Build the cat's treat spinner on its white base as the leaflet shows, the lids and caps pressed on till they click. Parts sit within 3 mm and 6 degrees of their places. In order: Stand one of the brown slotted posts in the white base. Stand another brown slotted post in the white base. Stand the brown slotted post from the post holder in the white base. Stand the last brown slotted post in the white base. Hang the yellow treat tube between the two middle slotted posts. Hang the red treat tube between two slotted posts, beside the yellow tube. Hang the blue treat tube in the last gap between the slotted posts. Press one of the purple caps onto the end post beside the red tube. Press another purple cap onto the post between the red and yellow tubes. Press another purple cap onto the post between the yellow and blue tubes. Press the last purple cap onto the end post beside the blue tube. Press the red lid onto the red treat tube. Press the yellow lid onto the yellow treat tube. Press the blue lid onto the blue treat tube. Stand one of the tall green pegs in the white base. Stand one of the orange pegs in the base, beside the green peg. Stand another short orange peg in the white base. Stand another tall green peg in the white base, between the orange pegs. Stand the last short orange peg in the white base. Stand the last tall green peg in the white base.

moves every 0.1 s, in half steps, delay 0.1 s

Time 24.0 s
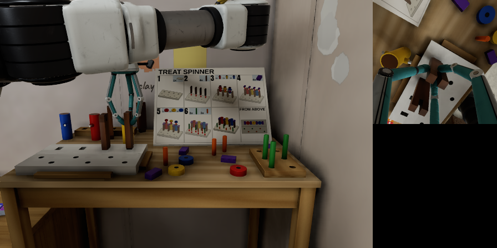C514 R456545436501600499498499400017t500482700i512506701m488506700e531481391

R498510498
R498506498
hold
hold
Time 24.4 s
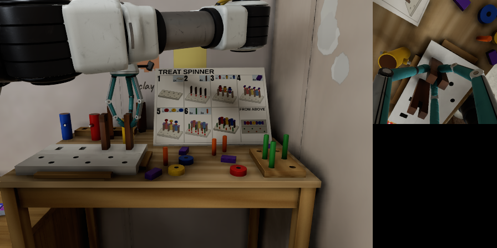C514 R456547435501600499498499400017t500482700i512506700m488506700e531482391

R498500498t500500499i498500500m502500500
R498496498t500500499i499500500m501500500
Rt500499500i500501500m499500500
R498494498t500499501i500501500m500501500
R496490497t500498501i501501500m499501500
R496486497t500497500i502501499m499501499
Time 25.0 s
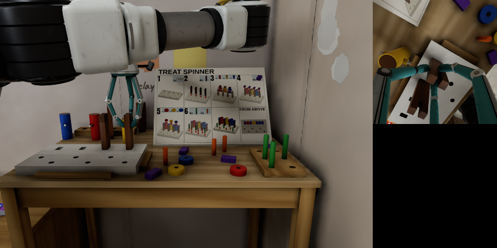C514 R456546435501600499498499400020t500481700i513507701m486506701e531482391

R496478499t500494500i507504499m494504499
R498468498t500491500i510506499m490506499e501484494
R498444498t500495500i508505500m492506500
R498428498t500499500i504503500m496503500
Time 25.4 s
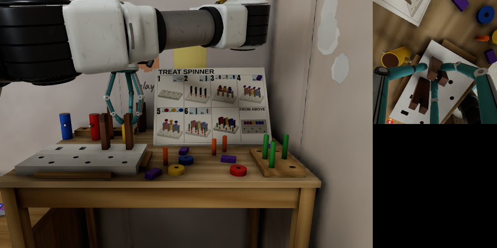C514 R456543435501600499498499400034t500474700i520510700m481510700e531480391

R496440497
R496468497
hold
Ri499500500
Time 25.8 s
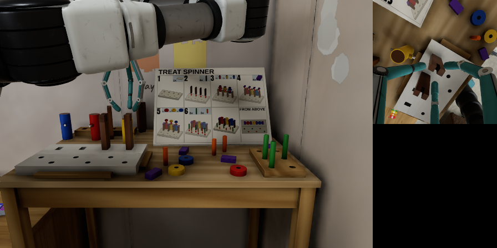C514 R456533435501600499498499400041t500473700i523513700m477513700e530476391

hold
R498498502
R498496514502506500500
R498494530506512499500
R495492552510520499500
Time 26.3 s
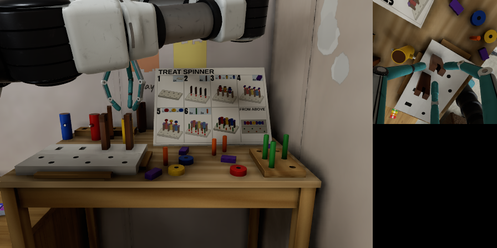C514 R456533436501600499497499400040t500473700i523513700m477513700e530476392

R493492568512526500500
R493490586514532500500
R495490596516536500500e480488526
R495490600518538502500
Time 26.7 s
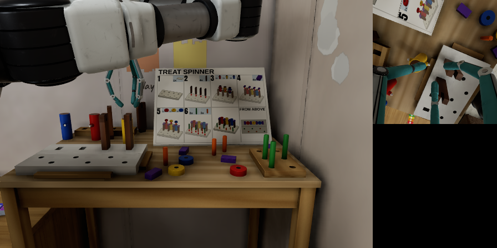C514 R455532450501600506480507402040t500473700i523513700m477513700e525474397

R495490602520540503500
R495492602520540505500
R494492604520540505500
R494494604519538507500
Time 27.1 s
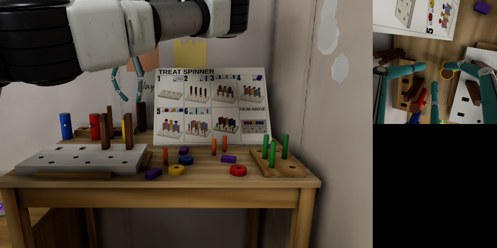C514 R455531468502599515459515410040t500473700i523513700m477513700e522473402

R495496602521538507500
R495498602521536507500e472498529
R495500598519536509500
R495504586517532508500
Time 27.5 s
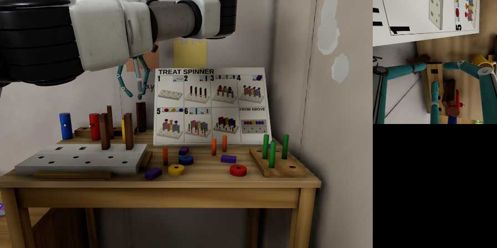C514 R454531490503596527436523426040t500473700i523513700m477513700e514473409

R495510572515528508500
R495518550513520506500
R498520528510514503500
R498516512
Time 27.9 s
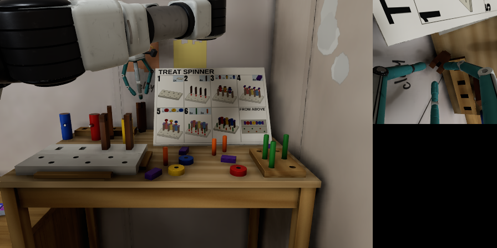C514 R454532502504594533425524439040t500473700i523513700m477513700e511474412

hold
hold
hold
hold
R497522496
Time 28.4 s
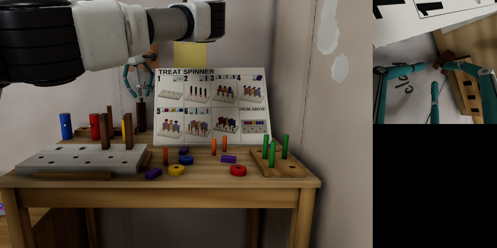C514 R454535504504593535423525441040t500473700i523513700m477513700e511475413

R497544496
R497562496
R498558498
R498544498
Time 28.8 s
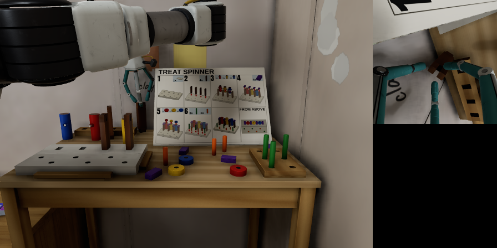C514 R454543504504593535423525441040t500473700i523513700m477513700e512479413

R498530498
R498514500
R496506497
hold
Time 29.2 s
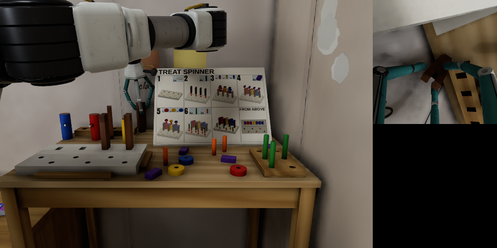C514 R454548504504593535423525441040t500473700i523513700m477513700e512481413

hold
hold
Rt500509500i489493500m512494500
Ri488493500m512493500
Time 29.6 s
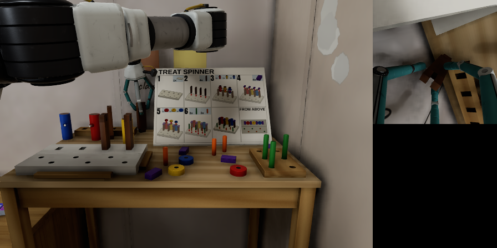C514 R454548504504593535423525441040t500473700i522513700m477513700e512481413

Ri489493500m512493500
Ri495497499
Rt500503499i492496498m509496498
Rt500504498i488495496m512495497
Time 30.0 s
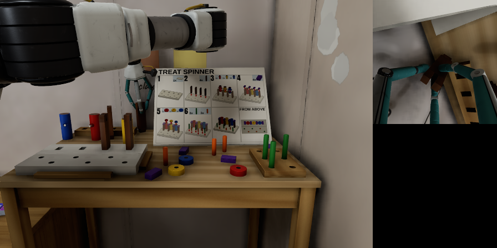C514 R454548504504593535423525441020t500481700i513507701m487507701e512481413

Rt500506497i485495495m515494495
Rt500506497i482494494m517493494
Rt500507498i480493493m518493493
Ri478493492m519494493
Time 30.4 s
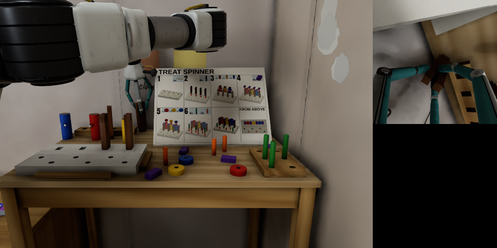C514 R454548504504593535423525441018t500482699i512506700m488506701e512481413

hold
hold
R498488498
R498480498
R497468494500498500500
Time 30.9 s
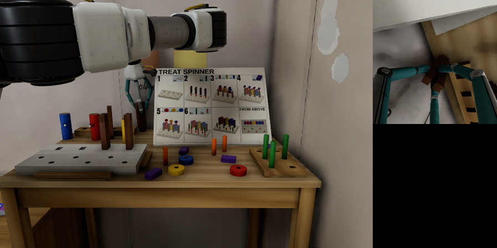C514 R454548504504593535423525441017t500482699i512506700m488506701e512481413

R496464485500494500500
R493456475498490498500
R489454464496486497500
R482452453497484496500e510476485
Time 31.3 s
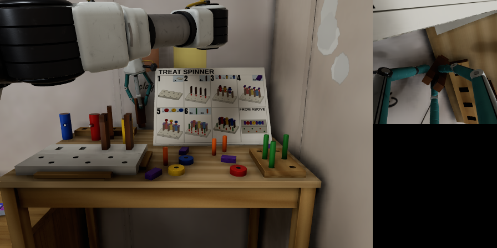C514 R453542502503594535425525439017t500482699i512506700m488506701e513479412

R475454442495482495500e510476485
R467454431495480495500e510478485
R460458424495478495500e510480485
R450462417493476495500
